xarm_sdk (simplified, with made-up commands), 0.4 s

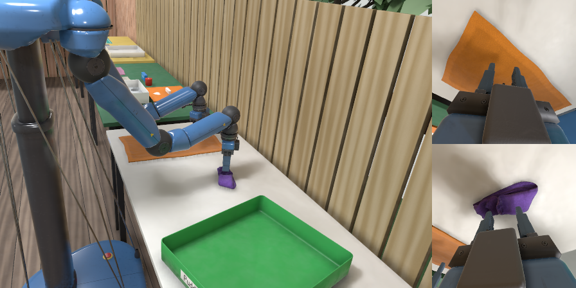R 585 -67 848, -1 0 -100, -36 -93 1, 50. L 554 217 871, 8 0 -100, -82 -56 -6, 40. Base. Camera 86 -1263 1557, 32 85 -43, 95 -32 7
right.set_servo_cartesian([584.7, -67.2, 848.1, 179.6, 0.3, -20.8])
right.set_gripper_position(456)
left.set_servo_cartesian([554.5, 216.8, 870.7, -176.5, -2.5, -55.7])
left.set_gripper_position(359)
base.move(0.0, 0.0, 0.0)

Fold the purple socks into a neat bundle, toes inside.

right.set_servo_cartesian([562.2, -126.3, 855.4, 179.6, 0.3, -20.9])
left.set_servo_cartesian([554.3, 216.1, 871.2, -176.4, -2.5, -55.7])
base.move(-0.1, 0.1, 0.0)
